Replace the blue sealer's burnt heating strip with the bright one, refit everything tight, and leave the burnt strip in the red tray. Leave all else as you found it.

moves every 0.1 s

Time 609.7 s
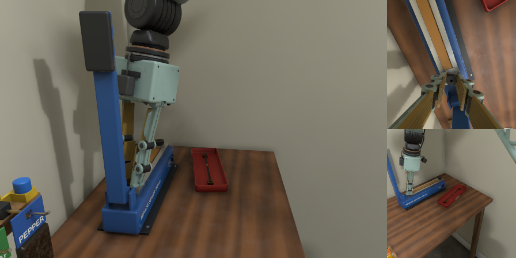C519 R471574395484597484578503437026e561405382

R500500498498533498500
R500500498498532498500
R500500499498530499500
R500500499497528500500
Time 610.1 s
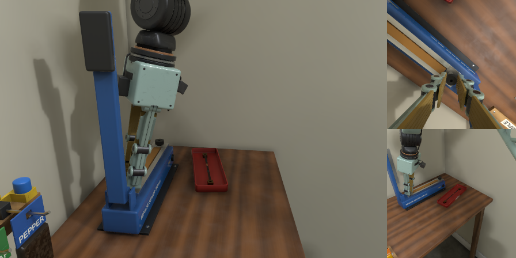C519 R472574394479598494537503407026e562401377

R500500499497522500500
hold
R500500500498502500500
hold
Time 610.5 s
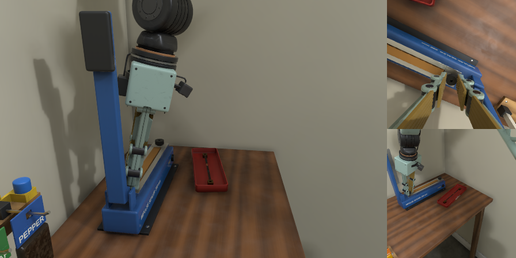C519 R472574394477597496518501402026e562400376

hold
hold
R500500499
R500500499
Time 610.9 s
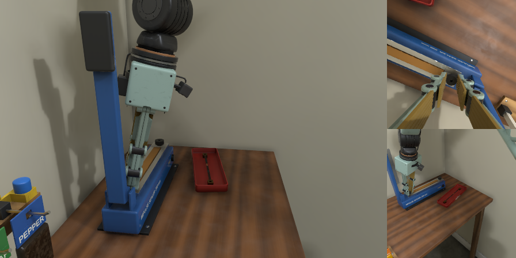C519 R472575394477597496518500402025e562400376

hold
R500500500500500499510
R500500499500500500509
hold
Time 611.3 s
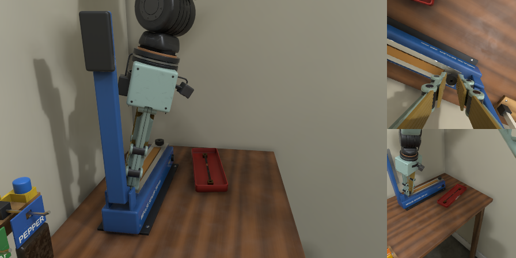C519 R472575394477597496518501402026e562400376

hold
R500499501500496499500
R499500501500485499500
R499500501500475499500
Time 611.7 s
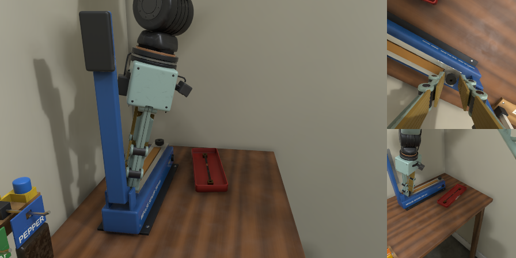C519 R471574394478597495523501403035e562401377

R500500501500470500500
R499500501500468500500
R499501501499467500500
R499500501499464499500
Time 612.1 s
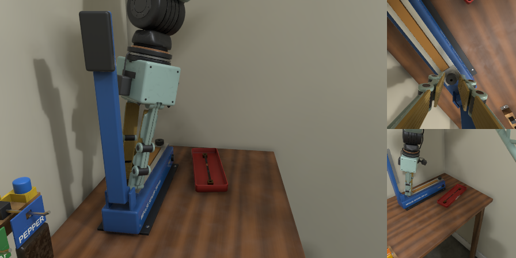C519 R471574394484598485569501428035e561405382

R499500502500461500500
R498501501500458500500
R498501500500455500500
R498500500500453500500
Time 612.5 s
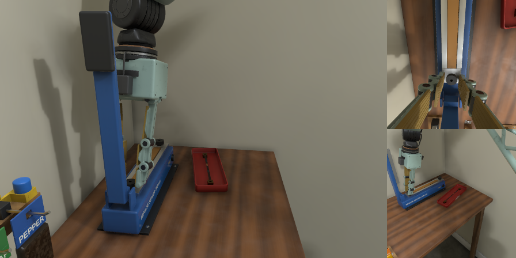C519 R471574395496598479599501484035e556412385

R498500499500452499500
R497501499500453499500
R498501499500458500500
R499501500500467500485
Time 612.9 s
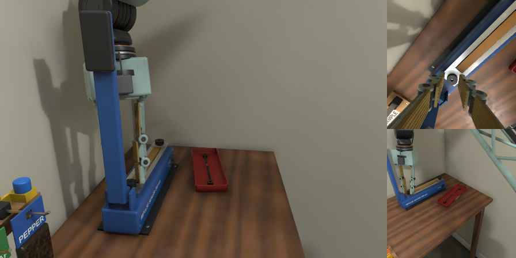C519 R470574395511598481585500552035e550420383

R500500500500482500500
hold
hold
hold
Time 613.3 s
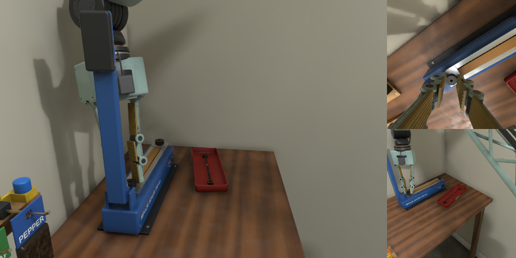C519 R470574395514598483576500565026e549422382

hold
R500500499500502500493
R500500500500514500504
R501500500500527500500
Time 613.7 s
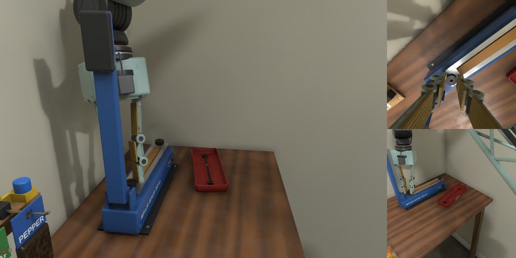C519 R470574395511598481585500553026e549421382

R501500500500538500500
R502500500500546499500
R502500500500548499500
R501500499500547498500
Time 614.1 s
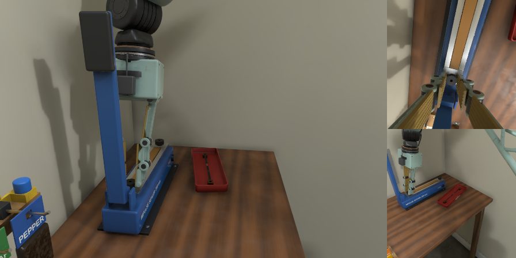C519 R471575395494598479599503486026e556412385

R501499499499545497500
R501499499499542497500
R501499498498540498500
R500499498498536498500
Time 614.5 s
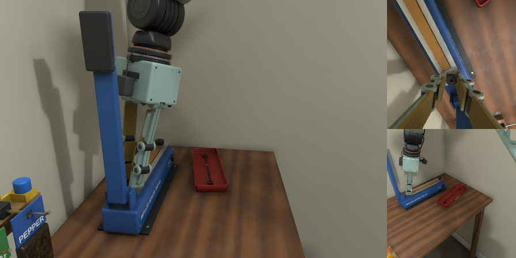C519 R471575395482597486570503429026e561405382

R500499498498533498500
R500499498498531498500
R500499498498529500500
R500499498498527500510
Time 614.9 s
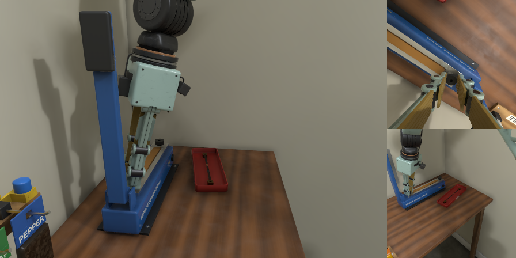C519 R472575394477597495529502404026e562401377

R500499499498518499509
R500499499498507499500
hold
hold
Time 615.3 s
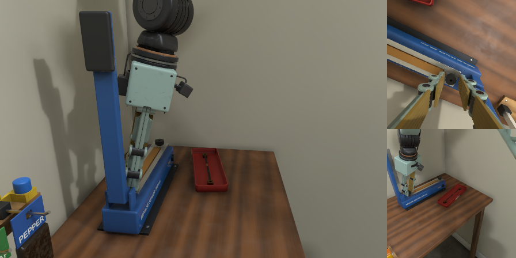C519 R472574394477597497518501402035e562400376

R500501501500491500500
R500500501500480500500
R500500502500472500500
R499500502499469500500
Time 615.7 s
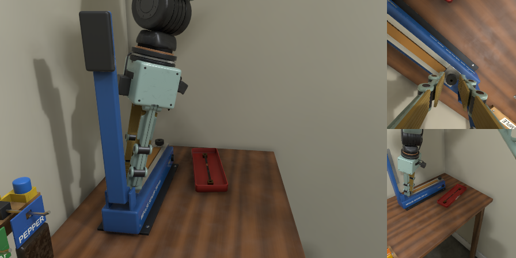C519 R472574394480597491548501412035e562402379

R499501501499468499500
R498501501500466499500
R499500501500463500500
R499500501499460500500
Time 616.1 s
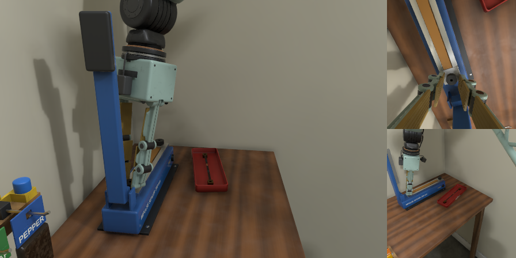C519 R471574395489598482587501450035e560407383

R499501500499457500500
R498501500500454500500
R498500500500452500500
R497501500500451500500
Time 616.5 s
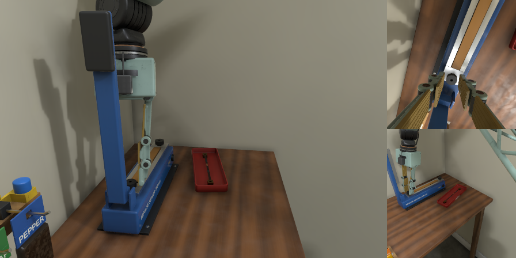C519 R470574395504598478598500519035e554415385

R498501499500454499500
R498501499501462499500
R499501500501474500485
R500500500500487501500
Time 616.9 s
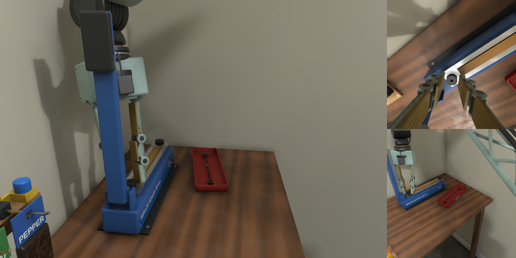C519 R469574395514598483576500565035e549422382

R500500500500497500500
R500500500
hold
hold
